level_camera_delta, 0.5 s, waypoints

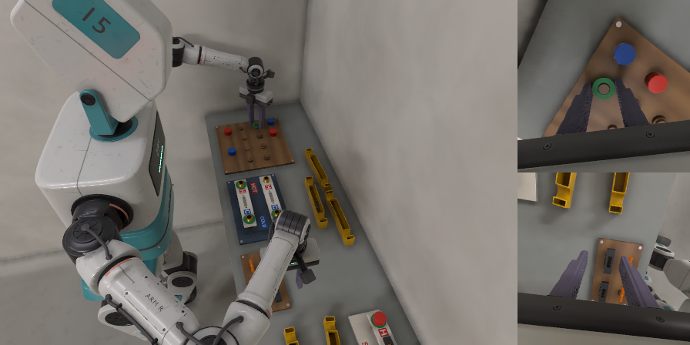R 59 883 434, 0 100 0, -98 0 -22, 53. L -24 972 1196, 0 100 0, 81 0 -58, 39. Base. Camera 991, -1 73 68, 100 2 0

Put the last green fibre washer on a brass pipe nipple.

L501486499500500500488
